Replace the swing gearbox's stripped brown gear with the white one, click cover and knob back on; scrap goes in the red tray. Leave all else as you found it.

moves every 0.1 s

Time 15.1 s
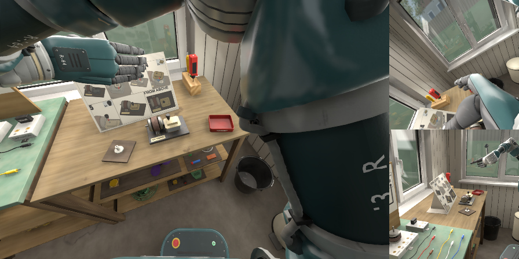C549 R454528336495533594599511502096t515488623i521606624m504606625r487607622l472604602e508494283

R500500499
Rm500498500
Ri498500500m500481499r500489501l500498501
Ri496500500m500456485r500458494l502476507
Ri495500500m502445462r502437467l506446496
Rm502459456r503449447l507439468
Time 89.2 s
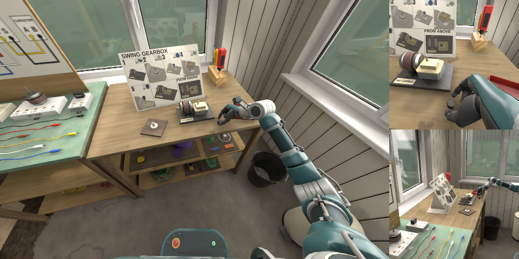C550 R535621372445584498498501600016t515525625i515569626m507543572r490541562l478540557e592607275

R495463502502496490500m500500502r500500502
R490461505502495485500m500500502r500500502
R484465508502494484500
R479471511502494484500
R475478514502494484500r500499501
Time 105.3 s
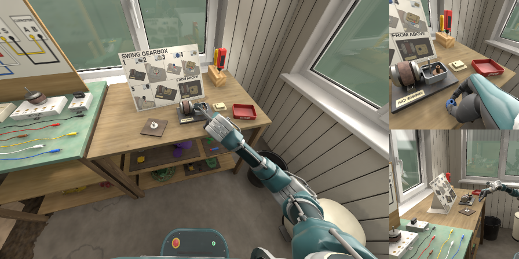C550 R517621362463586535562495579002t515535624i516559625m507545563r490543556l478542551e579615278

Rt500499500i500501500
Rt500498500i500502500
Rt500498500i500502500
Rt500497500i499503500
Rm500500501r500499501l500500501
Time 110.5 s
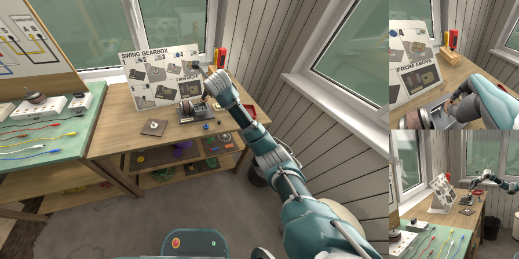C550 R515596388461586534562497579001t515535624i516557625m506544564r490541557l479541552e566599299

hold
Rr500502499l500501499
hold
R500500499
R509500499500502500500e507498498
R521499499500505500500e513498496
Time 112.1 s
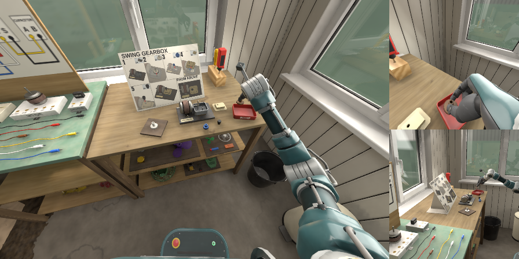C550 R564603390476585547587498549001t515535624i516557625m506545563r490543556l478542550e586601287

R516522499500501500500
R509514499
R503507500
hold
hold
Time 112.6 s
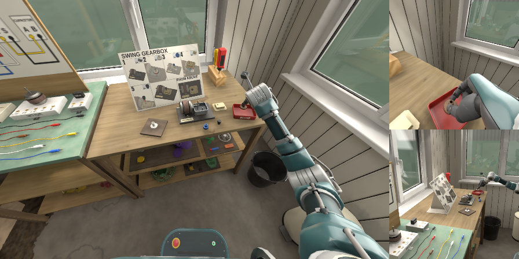C550 R569610390477585547588498548001t515535624i516557625m506545563r490543556l478542550e588603283

hold
R498509499
R498518499
R499519499
R499515499
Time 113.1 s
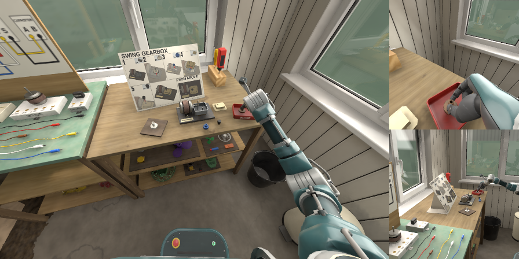C550 R569617390477585547588498548001t515535624i516557625m506545563r490543556l478542550e587605282

R499511498
R499508499t501511496
hold
R499501499
hold
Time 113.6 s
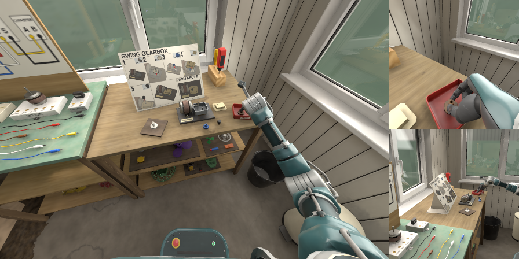C550 R569620390477585547588498548001t515535624i516557625m506545563r490543556l478542550e587607280

hold
Rt501508498i501492498
R499500499t500503499i500497499
Rt500499500i500501500
Rt500499500
Rt500498500i500502500
Rt500498500i499502500
Rt500494500i499507500m500500502r500499501l500499501
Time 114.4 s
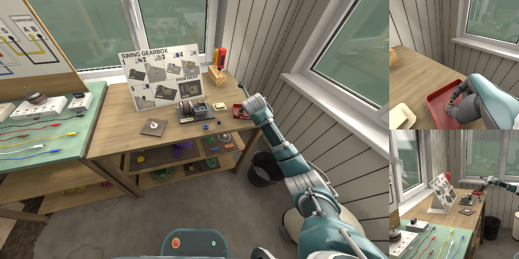C550 R569621390477585547588498548005t514533624i516560626m506545563r490543556l478542550e587607280

R500497499m500501504r500500503l501497503
R500486499501499500500m500499505r500499504l500499504e504493503
R498473499501498500500m500498507r500497504l501499506e505489507
R489462497500495500500t501499500r500498506l500499505e504487510
R480459495500491500500m500500505l500500503
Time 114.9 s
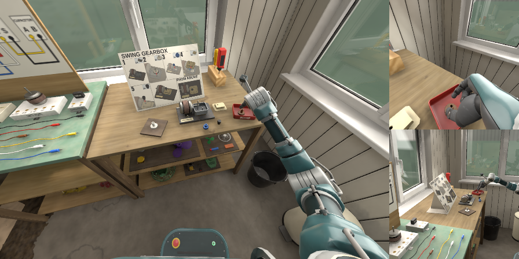C550 R567611389475585547586497551012t515528624i515567626m507543571r490540562l478540557e588603283

R467469492500490499500m500500502l500500502
R455484489500490499500m500500502r500500502
R448494488500490500500
R448498487500491500500l501500501e485504508
R448500487499492500500e484504508
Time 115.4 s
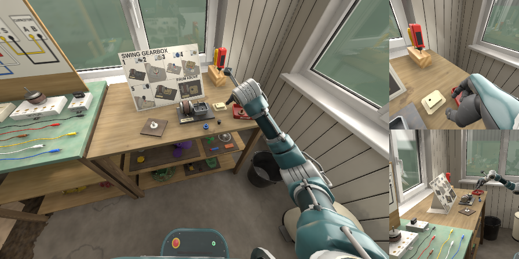C550 R544602384468585541575497566013t515527624i515567626m507543574r490540566l478540559e583603287

R448499487500491500500e481504509
R448499487500491500500e479505509
R449499487500492500500e478504509
R449499487500491500500e477504509
R448500488500491500500e476503509
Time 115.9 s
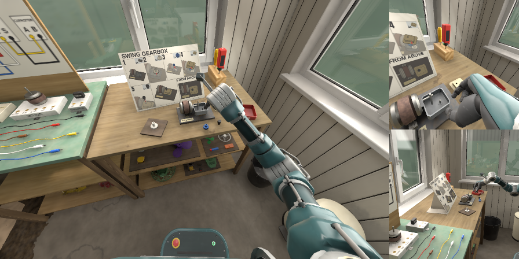C550 R516602377462585535564497577013t515527624i515567626m507543574r490540566l479540559e571605293

R448500488500491500500e474502510
R448499487500492500500e473501509
R449499487500492500500e473500509
R449499487500491500500
R449500487500491500500
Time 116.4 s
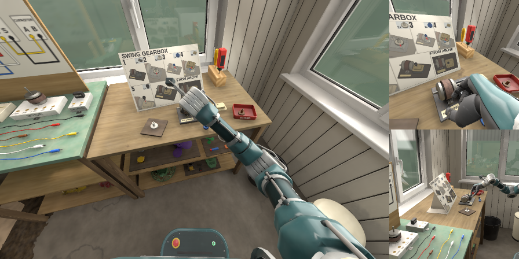C550 R488602371457586529551497586013t515527624i515567626m507543574r490540566l479540559e557606298

R448499488500491500500
R448499488500492500500e470496507
R450501487500492500500e472496505
R457510489500491500500e478500500
R467517492500491500500e486504497
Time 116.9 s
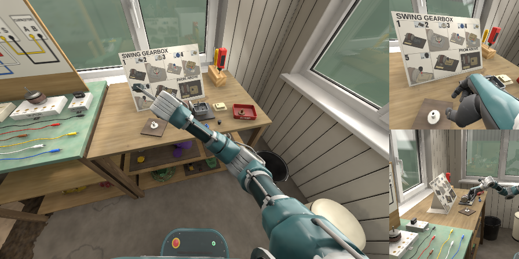C550 R462604365453586521536497593013t515527624i515567626m507543574r490540566l479540559e541605300

R481520495500494501500
R492517497500496501500
R499510499
hold
hold
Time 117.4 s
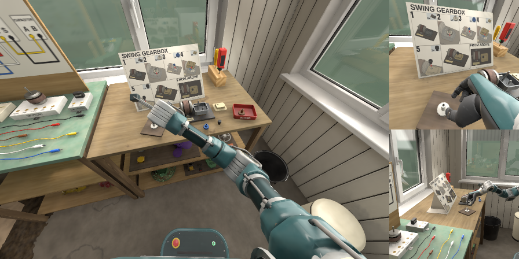C550 R456611364451586518530497595013t515527624i515567626m507543574r490540566l479540559e540607298

hold
R495506500
R491512501
R489515501
R490514501
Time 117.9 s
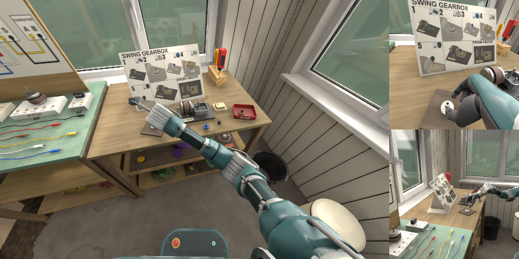C550 R453616365451586518530497595013t515527624i515567626m507543574r490540566l479540559e538608297

R493512501
R495508501
R497504500
hold
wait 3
R500500500
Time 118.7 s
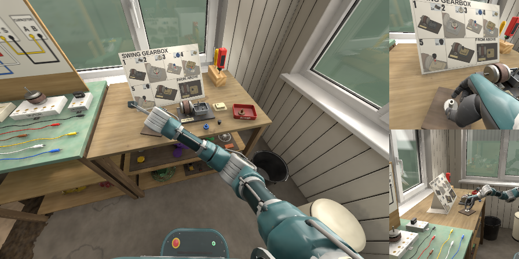C550 R451619365451586518530497595013t515527624i515567626m507543574r490540566l479540559e537609296

R501500500
hold
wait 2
R499500499t500504501i501494500
hold
Rt500505500i501494500
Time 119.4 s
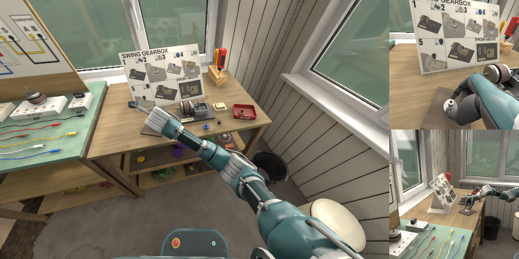C550 R451619366451586518530497595008t515530625i516563626m507543574r490540566l479540559e537609296

Rt500506500i501494500
Rt500506500i500494500
Rt500505500i500494500
Rt500503498i500496498
Rt500507497i501492497m500500498r500500499l500500499
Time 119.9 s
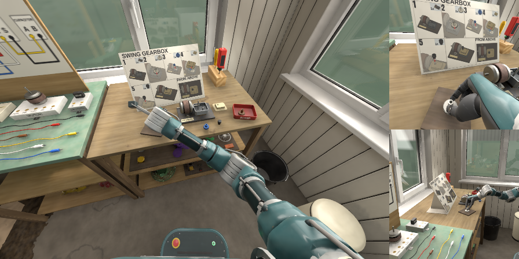C550 R451619366451586518530497595002t515534625i516558627m507543574r490540566l479540559e537609296

Rt501512496i502488495m500500497r500500497l500500497
Rt501512496m500500497
R499495499t502512496m500500497r500500497
R499486499m500500497r500500497l501501498
R500474499m500500497l501501498e500486511
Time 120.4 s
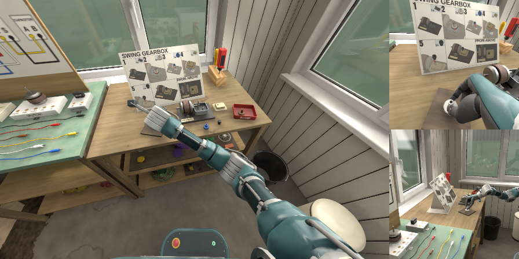C550 R451617366451586518530497595001t515535624i516557626m507544569r490540562l479540556e536609297

R500463499m500500497r500500497l501501498e504474520
R502456500m500500497r500501497l500500498e503470522
R506452502e501473518
R517458505500501499500m500500497r500501498l500500498
R531470510500505499500
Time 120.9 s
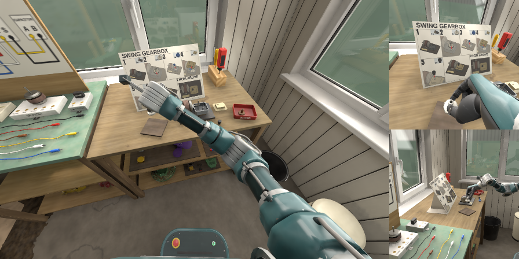C550 R455595367452586518531497595001t515535624i516557626m507544565r490541558l479541553e538596306

R541484514500507500500
R545493516500508500500m500501498r500501499l500501499
R546499516500508500500
R547500516500507500500e530500497
R547500516500507500500i502488496r499501499e531499496
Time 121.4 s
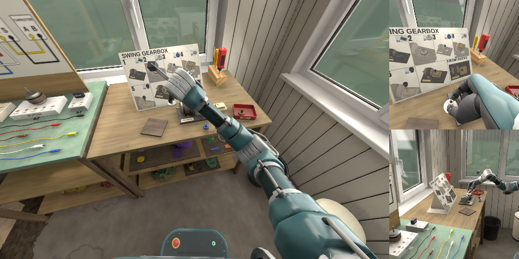C550 R479591375455586525543497590001t515535624i516557626m507545563r490542557l478542552e552595306

R547499516500508500500e527498496
R546500516500508499500
R546500516500507499500
R544500515500507500500
R541502514500507500500e515504493
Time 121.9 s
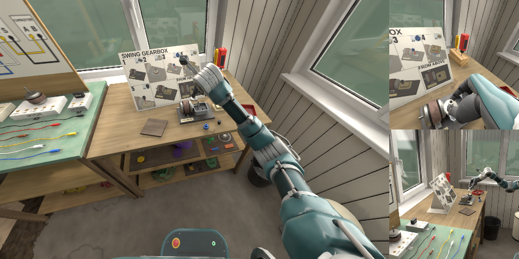C550 R505590384458586531555497583001t515535624i516557626m507545563r490542556l478542551e565595303

R531507511500506499500e511506492
R519515506e509507492
R509521502501502500500e507510491
R503524500
R500522499
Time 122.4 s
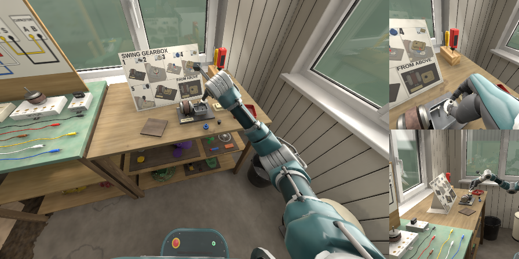C550 R515599388460586533560497580001t515535624i516557626m507545563r490542556l478542551e569599298

R499518499
R499512499
R499505499
hold
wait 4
R498499499
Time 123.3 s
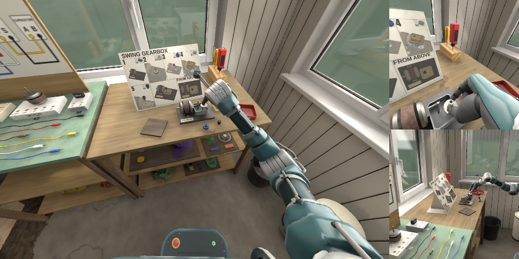C550 R515605388461586534561497580001t515535624i516557626m507545563r490542556l478542551e570602296

hold
hold
hold
R498500499
R496500500501500500500
R495502500
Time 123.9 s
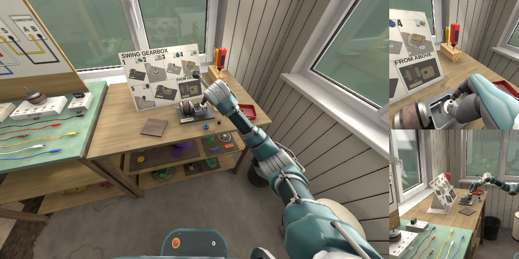C550 R514605388460585534560496580001t515535624i516557626m507545563r490542556l478542551e569602296

R497503500
R499504499
R499504499
R499503499
R499503499
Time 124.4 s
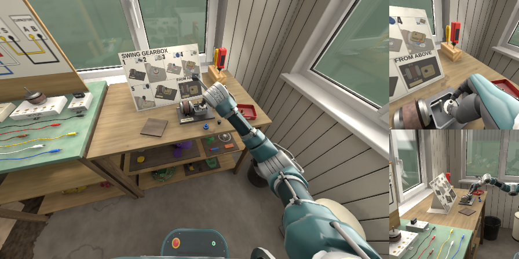C550 R514607388460585534561496580001t515535624i516557626m507545563r490542556l478542551e569603295

R500503499
R500503499
R499503499
R499504499
R499505499
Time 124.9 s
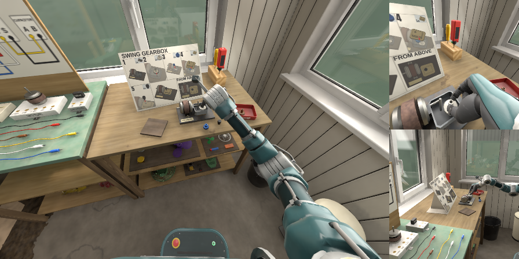C550 R514610388460585534560496580001t515535624i516557626m507545563r490542556l478542551e569604295

R499505499
R499505499
R499505499
R499504499
R499504499
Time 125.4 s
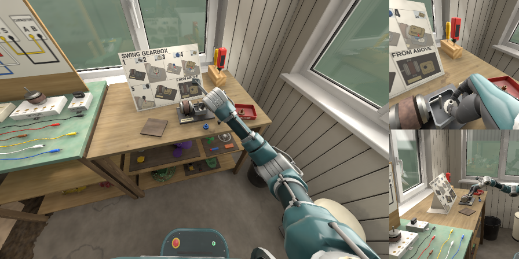C550 R514612388461585534560496580001t515535624i516557626m507545563r490542556l478542551e569606294

R499504499
hold
R499499499t501510497i502487495l500500499
hold
hold
R499500499
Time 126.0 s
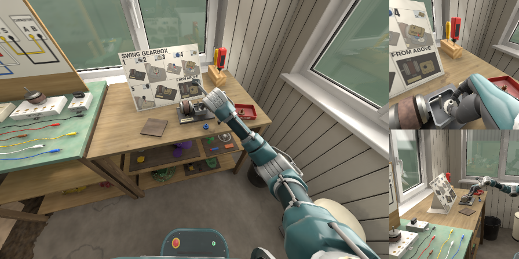C550 R514613388461585534561496579002t515534624i516557626m507545563r490543556l478542551e569606294

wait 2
Rt501508498i502490497
Rt501503499i501496499
Rt500499500i500501500
Rt500499500
Rt500498500i499501500
Rt500498500i499502500
Rt500496500i499504500
Rt500498500i500503499
Ri500504499m500499503r500499502l500499502
Ri500502500m500499504r500499504l500499503
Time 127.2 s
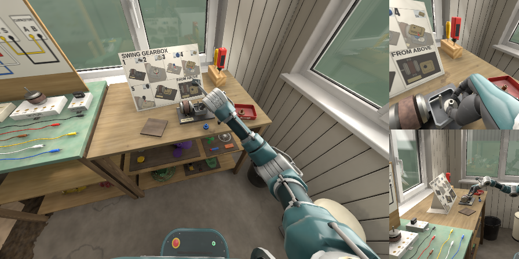C550 R514613388461585534561496580008t515530624i516562625m507545563r490542556l478541551e569606293

R500498499m500497506r501497505l501498506
R500489499m499500507r500499506l501499504
R500480496
R503482481500500499500m500500503r500501503l500500502
R508492463499500498500m500500502r500500502
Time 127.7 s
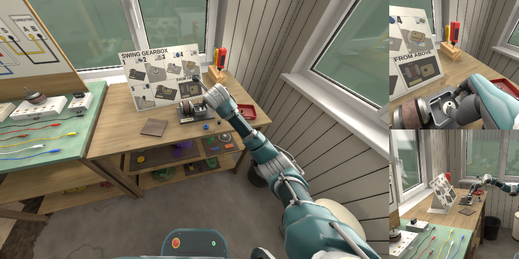C550 R515607385461585534561496579008t515530624i515564626m506543572r490541564l478540557e570605294

R510498453498500498500m500500502r500500502l500500502
R510500452498501499500e522508480
R509503456498501499500m500501502r500500501l501500501
R507507463498500498500
R504511476498500498500
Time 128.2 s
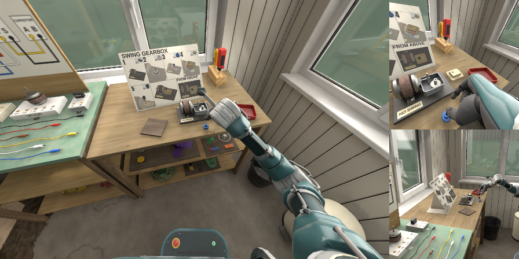C550 R520608362464587533561496579009t515530624i515564626m506544574r490540566l479540559e580609284

R501513489l500499501
R499509496
hold
hold
hold
